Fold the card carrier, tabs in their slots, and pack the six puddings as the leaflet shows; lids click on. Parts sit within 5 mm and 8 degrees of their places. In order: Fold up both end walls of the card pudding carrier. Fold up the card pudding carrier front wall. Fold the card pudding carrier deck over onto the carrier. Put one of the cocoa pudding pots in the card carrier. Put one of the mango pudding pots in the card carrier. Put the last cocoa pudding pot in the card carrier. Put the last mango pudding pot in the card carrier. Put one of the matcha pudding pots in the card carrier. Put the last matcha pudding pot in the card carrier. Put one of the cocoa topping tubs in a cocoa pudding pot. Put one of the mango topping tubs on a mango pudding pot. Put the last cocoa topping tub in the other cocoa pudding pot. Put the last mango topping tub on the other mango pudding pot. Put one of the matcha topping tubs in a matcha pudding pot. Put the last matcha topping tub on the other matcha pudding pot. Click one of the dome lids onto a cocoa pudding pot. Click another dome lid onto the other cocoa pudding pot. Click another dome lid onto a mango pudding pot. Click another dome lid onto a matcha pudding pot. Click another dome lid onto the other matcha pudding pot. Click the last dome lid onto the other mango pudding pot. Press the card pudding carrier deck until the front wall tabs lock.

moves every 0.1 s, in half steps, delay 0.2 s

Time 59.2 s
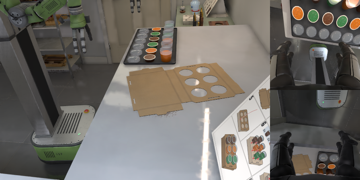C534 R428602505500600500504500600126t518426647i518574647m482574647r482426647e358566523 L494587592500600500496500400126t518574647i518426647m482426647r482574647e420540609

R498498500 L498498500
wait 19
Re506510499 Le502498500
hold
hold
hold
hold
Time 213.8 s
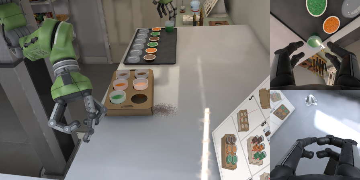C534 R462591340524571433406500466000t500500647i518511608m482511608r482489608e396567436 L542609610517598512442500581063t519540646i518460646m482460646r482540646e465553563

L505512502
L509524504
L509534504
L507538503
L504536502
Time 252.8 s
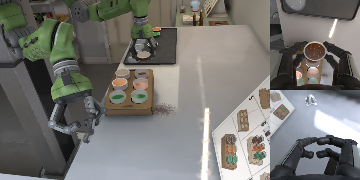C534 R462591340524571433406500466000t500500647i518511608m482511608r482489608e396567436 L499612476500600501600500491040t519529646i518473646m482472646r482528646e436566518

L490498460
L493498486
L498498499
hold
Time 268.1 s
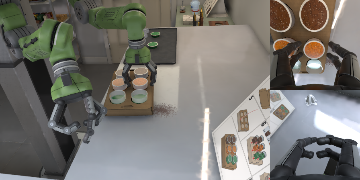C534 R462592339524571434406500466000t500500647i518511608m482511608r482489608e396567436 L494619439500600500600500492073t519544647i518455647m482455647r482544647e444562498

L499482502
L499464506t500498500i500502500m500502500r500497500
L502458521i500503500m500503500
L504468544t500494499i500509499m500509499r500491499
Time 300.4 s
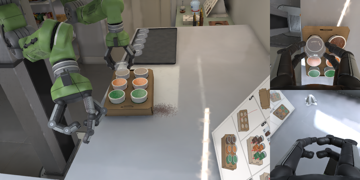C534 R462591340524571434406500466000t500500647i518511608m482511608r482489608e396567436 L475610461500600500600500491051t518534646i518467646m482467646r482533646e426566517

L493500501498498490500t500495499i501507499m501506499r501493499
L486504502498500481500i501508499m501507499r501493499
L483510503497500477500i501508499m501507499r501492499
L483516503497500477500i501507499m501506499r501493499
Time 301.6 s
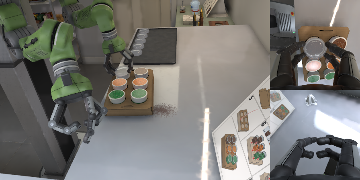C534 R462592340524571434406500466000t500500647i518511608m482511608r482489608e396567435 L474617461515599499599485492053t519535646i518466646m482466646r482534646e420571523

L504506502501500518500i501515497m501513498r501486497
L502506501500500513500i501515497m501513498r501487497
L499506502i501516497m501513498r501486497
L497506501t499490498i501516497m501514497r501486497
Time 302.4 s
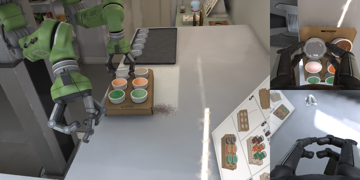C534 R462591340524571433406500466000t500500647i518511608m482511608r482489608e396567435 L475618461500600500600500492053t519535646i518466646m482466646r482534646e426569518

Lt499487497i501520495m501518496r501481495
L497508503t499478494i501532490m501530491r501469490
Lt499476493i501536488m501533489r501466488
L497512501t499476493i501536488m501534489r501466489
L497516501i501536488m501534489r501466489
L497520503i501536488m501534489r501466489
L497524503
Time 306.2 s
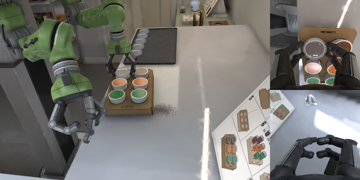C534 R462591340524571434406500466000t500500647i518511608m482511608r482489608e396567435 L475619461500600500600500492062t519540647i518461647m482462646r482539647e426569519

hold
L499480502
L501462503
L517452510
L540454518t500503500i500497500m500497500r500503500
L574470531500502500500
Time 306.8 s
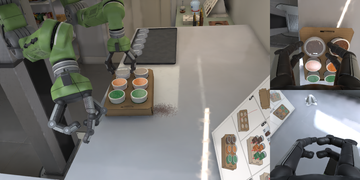C534 R462591340524571434406500466000t500500647i518511608m482511608r482489608e396567436 L476615461501600500600499492064t518540647i518460647m482460646r482540647e426568518

L602488542
L616498549500504500500i500499500
L619498552
L615498561501502498500
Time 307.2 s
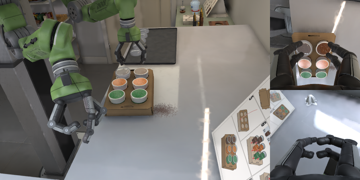C534 R462591340524571434406500466000t500500647i518511608m482511608r482489608e396567435 L490609467500600500600500491069t518543647i518457647m482458646r482542647e433565516

L600498574501504498500
L561498596
L516498615501504498500
L463500615501504498500
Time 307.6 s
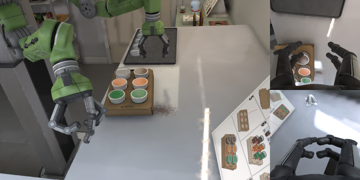C534 R462592339524571434406500466000t500500647i518511608m482511608r482489608e396567436 L513609479499600500599501488070t518543647i518457647m482458646r482543647e447561515

L427498607
L407500598501502498500
L405502593
L410510591502504501500
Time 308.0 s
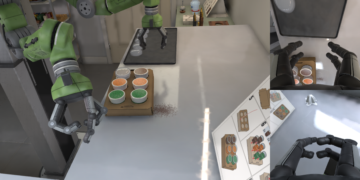C534 R462591340524571433406500466000t500500647i518511608m482511608r482489608e396567436 L509609502500600499599500486070t518543647i518457647m482457646r482543647e437563525

L424518595
L451534598
L476548595
L494546574
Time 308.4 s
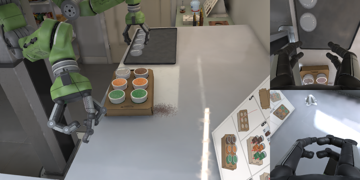C534 R462591340524571434406500466000t500500647i518511608m482511608r482489608e396567435 L491610521501600499599498484070t518543647i518457647m482457646r482543647e417566533

L504532550
L503516523502500501500
L499506506
hold
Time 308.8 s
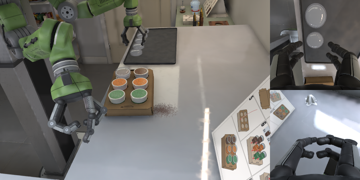C534 R462591340524571433406500466000t500500647i518511608m482511608r482489608e396567435 L489618537501600499599499484070t518543647i518457647m482457646r482543647e413567533

hold
hold
hold
L499514502
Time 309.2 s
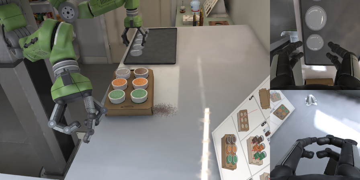C534 R462591340524571433406500466000t500500647i518511608m482511608r482489608e396567435 L489619537500600500599500484070t518543647i518457647m482457646r482543647e413568533

L499530502
L500544500
L500546500
L507536499
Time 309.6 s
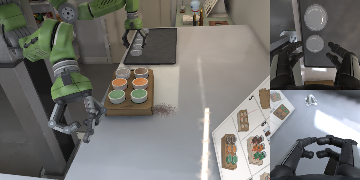C534 R462591340524571433406500466000t500500647i518511608m482511608r482489608e396567435 L489623538500600500599500484070t518543647i518457647m482457646r482543647e413568533

L512522499
L512514497
L507512499
hold
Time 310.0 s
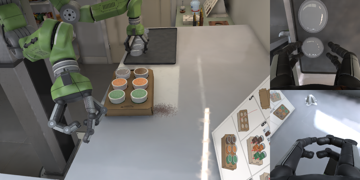C534 R462591340524571433406500466000t500500647i518511608m482511608r482489608e396567435 L491630537500600500599500484070t518543647i518457647m482457646r482543647e414570533

L499502502
hold
Lt500495500i500505500m500505500r500495500
hold
Lt500495500i500505500m500505500r500495500
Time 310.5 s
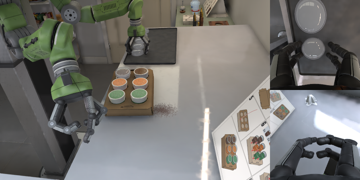C534 R462591340524571433406500466000t500500647i518511608m482511608r482489608e396567435 L492632537500600500599500484070t518543647i518457647m482457646r482543647e415571533

Lt500495500i500505500m500505500r500495500
Lt500495500i500505500m500505500r500495500
Lt500498500i500503500m500503500r500497500
Lt500495499i500509499m500509499r500492499
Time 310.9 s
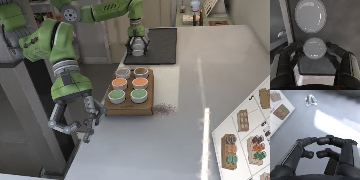C534 R462591340524571433406500466000t500500647i518511608m482511608r482489608e396567435 L492632537500600500599500484059t518538647i518462647m482462646r482538647e415571533

Lt500490498i500515497m500515497r500486497
Lt500488497i500517496m500517496r500483496
Lt500489498m500516497
hold
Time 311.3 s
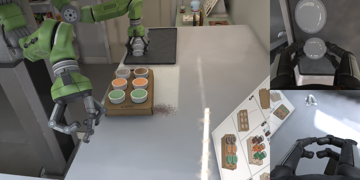C534 R462591340524571433406500466000t500500647i518511608m482511608r482489608e396567435 L492632537500600500599500484054t518535646i518465647m482465646r482535646e415571533

Lt500491499i500513498m500513498r500486498
Lt500494499i500510499m500510499r500489499
Lt500497499i500506499m500506499r500493499
L498500499t500499500i500503500m500503500r500496500
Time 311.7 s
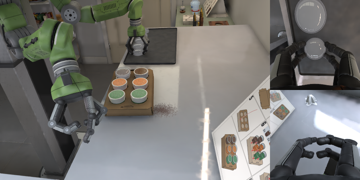C534 R462591340524571433406500466000t500500647i518511608m482511608r482489608e396567435 L492632537500600500599500484048t519532646i518468646m482468646r482532646e415571533

L498502499t500501500i500501500m500501500r500498500
Li500499500m500499500r500499500
L497504501t500501500i500498500m500499500r500501500
Li500499500
Lt500497499i500504499m500505499r500496499
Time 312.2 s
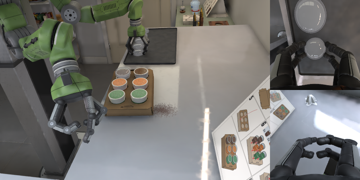C534 R462591340524571433406500466000t500500647i518511608m482511608r482489608e396567435 L492632537500600500599500484051t519534646i518467646m482467646r482533646e415571533

Lt500493499i500508499m500509499r500491499
L497500501t500491498i500511498m500512498r500488498
L497494501t500492499
L499484502t499494499i500509499m500509498r500490498
L499474502t499497500i500506500m500506499r500493499
L497466501t500499500i500503500m500503500r500496500
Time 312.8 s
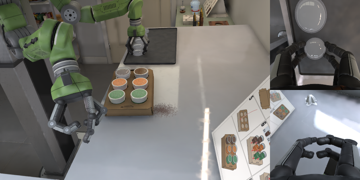C534 R462591340524571433406500466000t500500647i518511608m482511608r482489608e396567435 L492631537500600500599500484048t519532646i518468646m482468646r482532646e415571533

L498470499t500501500i500501500m500501500r500498500
Li500499500m501500500r501500500
Lt500501500m500499500
Lt500498500i500501500m500502500r500498500
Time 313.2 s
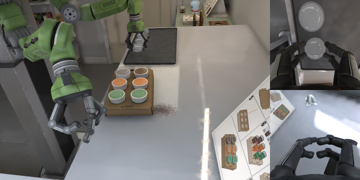C534 R462591340524571433406500466000t500500647i518511608m482511608r482489608e396567435 L492626537500600500599500484051t519534646i518467646m482467646r482533646e415570533

L499498502t500495500i500507499m500507499r500492499
L497490501t500492499i500512498m500512498r500488498
L497474501i500511498r500489498
L498458481t500496499i500507499m500508499r500493499
L501446450500498500500t500498499i500503499m500504499r500496499
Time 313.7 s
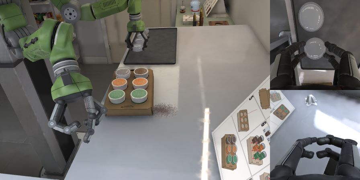C534 R462591340524571433406500466000t500500647i518511608m482511608r482489608e396567435 L492625537500600500599500484050t519533646i518467646m482467646r482533646e415569533

L502450419500496500500t499500500i500501500m500501500r500498500
L502460395500494500500t500501500i501500500m501500500r500499500
L501470382499494502500i500499500m500499500r501500500
L502478376499494502500t500499500i501501500m501501500r501499500
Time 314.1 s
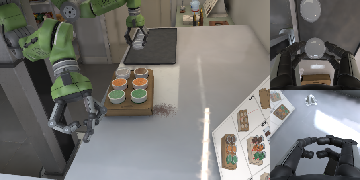C534 R462591340524571433406500466000t500500647i518511608m482511608r482489608e396567435 L493616530501600500599499485050t519533646i518467646m482468646r482533646e417567533

L503486374t500496499i501505499m501505499r501495499
L502492376t500494499i501509499m501510498r501491498
L503496374497498501500r501490498
L500498375m501508498r501492498
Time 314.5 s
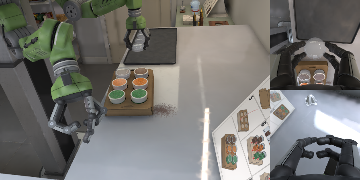C534 R462591340524571433406500466000t500500647i518511608m482511608r482489608e396567435 L493611506500600501599500489052t519534646i518466646m482466646r482534647e424566529

L502498376496496498500t499497499i501506499m501506499r501494499
L502498380i501503499m501504499r501496499
L502498400t500499500i501502500m501502500r501497500
L501498430t500499500i501501500m501501500r501498500
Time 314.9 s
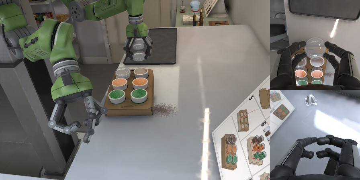C534 R462591340524571433406500466000t500500647i518511608m482511608r482489608e396567436 L494610476500600501600500490050t519533646i518467646m482468646r482533646e433565519

L500498461t500497500i501504500m501504500r501495500
L500498487t500496500i501506499m501506499r501493499
Li501507499m501507499r501493499
Li501506499m501506499r501494499
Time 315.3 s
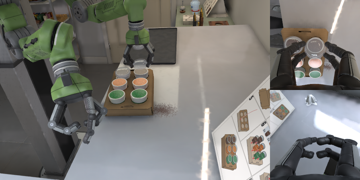C534 R462592339524571434406500466000t500500647i518511608m482511608r482489608e396567436 L495610461500600501600500491051t518534646i518467646m482467646r482533646e438563510

Lt500498499i501504499m501504499r501496499
L502502501499498506500t499500500i501501500m501501500r501499500
L509504500501498516500t500501500i501499500m501500500r501500500
L513506500501500522500t500499500i501500500m501501500r501498500
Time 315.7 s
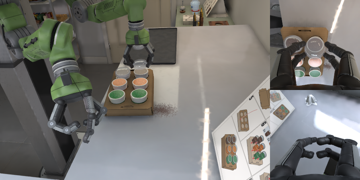C534 R462591340524571433406500466000t500500647i518511608m482511608r482489608e396567436 L495610460500600500600500491050t519533647i518467646m482467646r482533646e438564510

L515512500503500523500t500496499i501504499m501505499r501495499
L508520502501500516500t500494498i501508498m501508498r501491498
L501526503500500509500t500494499i501509498m501509498r501491498
L492522503r501491498
